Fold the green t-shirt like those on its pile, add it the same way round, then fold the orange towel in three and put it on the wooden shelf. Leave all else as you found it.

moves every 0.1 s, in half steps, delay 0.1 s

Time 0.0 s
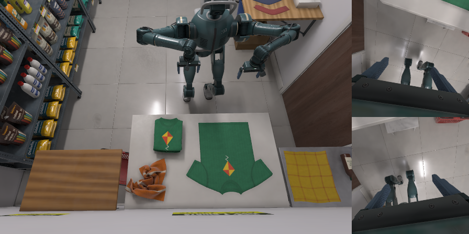C567 R519750438500600500400500496110e453706471 L612749423500600500400500497110e670706470

hold
B503499502
B510496508
B520492515
B530488523
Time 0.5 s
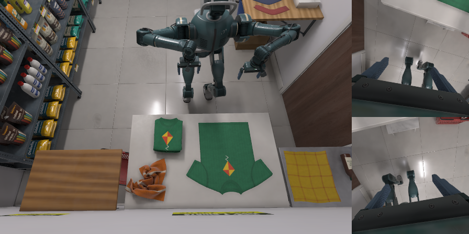C567 R520750434500600500400500494110e453706469 L613749422500600499400500495110e670706470

B538485529
B546482535
B553480540
B557479543
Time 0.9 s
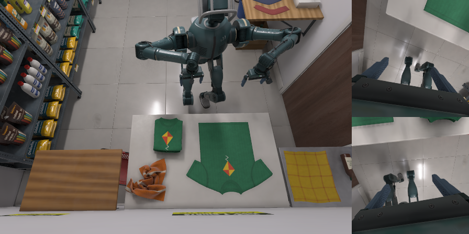C567 R523750412500600500401500485110e454706443 L617749408500600499401500486110e669706463

B560478545
B562477547
B561478547
B559478545
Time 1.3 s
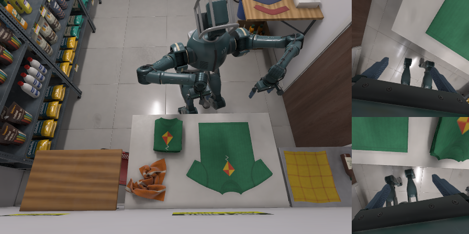C567 R532750380500600500404500471110e459706401 L625749389500600500404500472110e670706451

B555480542
B550482538
B543484533
B535486527
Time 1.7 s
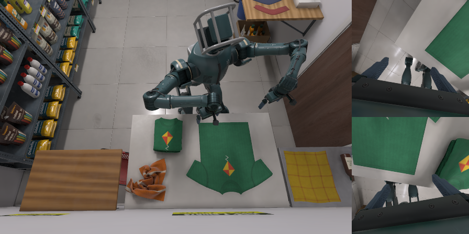C567 R544750352500600500409500459110e470706363 L636749374500600500408500460110e672706440

B527489521
B517493513
B508497506
hold
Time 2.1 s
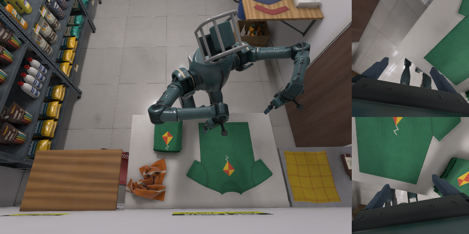C567 R551750341500600500411500454110e477706344 L641749367500600500411500455110e673706435

hold
hold
hold
R499502487497502499460 L490500499500502500460
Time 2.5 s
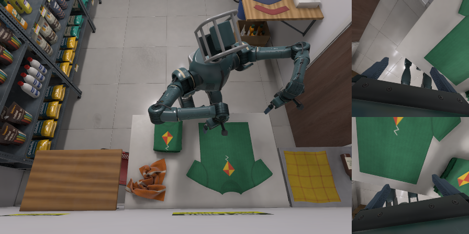C567 R551750341500600500411500454110e477706344 L641749368500600500411500455110e673706435

R499506470497504499460 L480502497500504500460
R500510452495506499460 L467504494500506500460
R499514438492508498460 L455506493500508500460
R499518425489512497463 L445508492500508500460
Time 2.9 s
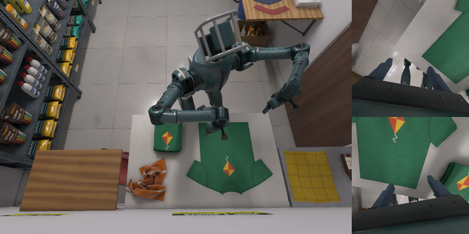C567 R551751333501600496410499457082e477708343 L635750367500600499409500458087e672706433

R497520419486512496500 L439510491500510500468
R499522418486512496500e504506495 L438512492500510500500
R498522420486512496500 L436514493500510500500
R499522425486512496500 L436516493500512500500e471490466
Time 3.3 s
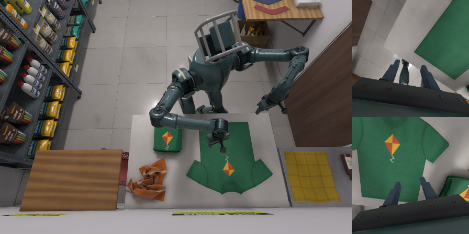C567 R551756316503599487406499466050e477710342 L622752365500600500406500465051e668705425

R501524428486512496500 L436518493500512500500e470490467
R501522433486512496500 L437518494500510500500e470496464
R500524436486514496500 L437520494501510502500e469498462
R500526440488514495500 L436522493501512502500
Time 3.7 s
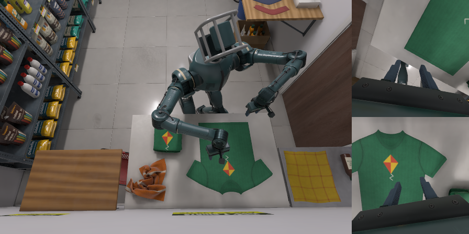C567 R551761300504597478403498475050e479713340 L607756363500600500404500473050e662703417

R501526444488512495500 L437522494500510500500
R501526449489510497500 L435522495498510501500
R501526453490508499500 L435524495498510501500
R502528455493508499500 L437528494500510500500
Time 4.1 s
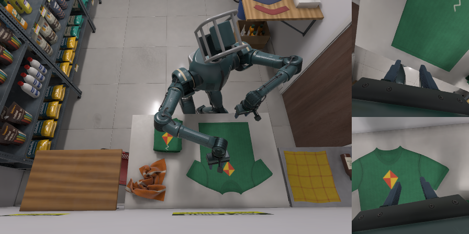C567 R552767288505595470401500484050e482715338 L593761362500600500402500481050e654703409

R500530456495508499500 L437532494500510500500e455504466
R500530456493508499500 L435534495500508500500
R502530460493508499500 L436536497500508500500
R502532462495508499500 L436540497501510502500
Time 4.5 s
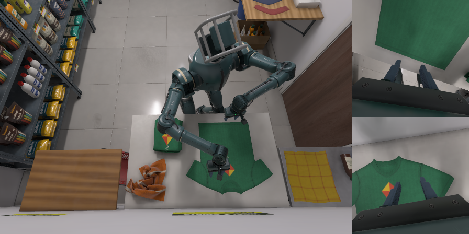C567 R552773278503593465400500490050e486718336 L579769361501600500401501488050e644705400

R501532465496506500500 L435542495501510502500
R502534467494506501500 L435544495498510501500
R501534469493508499500 L438546496498508501500e446518473
R501532477495508499500 L442542499500508500500
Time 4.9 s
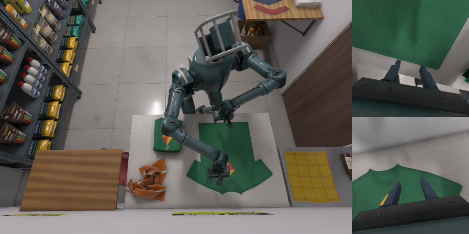C567 R553781270501592461400499496050e490722334 L564778360500600500400500495050e633709393

R501528481496506500500 L451538498500508500500
R502520487496504500500 L462528498
R502514492 L475520500498504501500
L487510501
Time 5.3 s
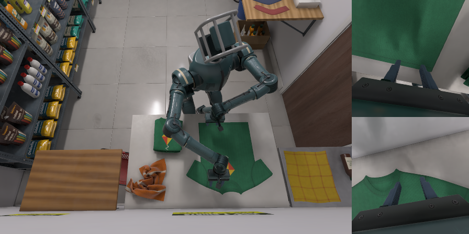C567 R553786266500591458400500500050e493725332 L554786359500600500400500500050e623714388

R500502500 L497502499500500500500
R500500500
L500500500
R500500500
R500504500 L501506502
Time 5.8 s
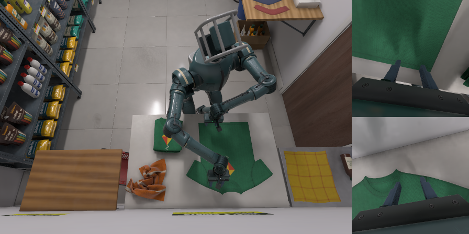C567 R553787266500591458400500500050e493725332 L553786359500600500400500500050e621714388

R500506500 L501510502
R502508499500502500500 L501510502
R502510499 L501510502
R500510500 L502512503
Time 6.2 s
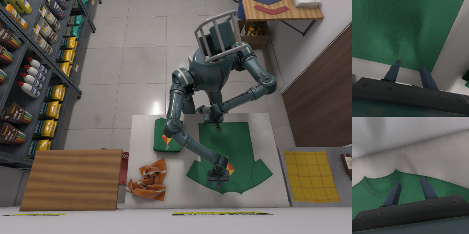C567 R553788266499591458400500501050e493726332 L554788359500600500400500500050e621715387

R500508500 L502512503
R500508500 L501510502
R502508499 L501510502
R502508499499500498500 L501510502
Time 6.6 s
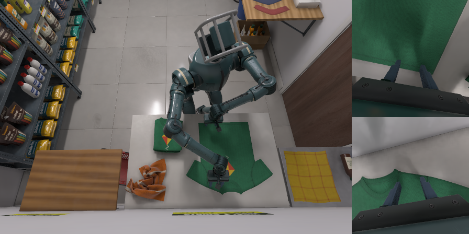C567 R553790266499591458400500501050e494727332 L554791360500600500400500500050e622716387

R502508499 L501510502
R500506500
hold
hold
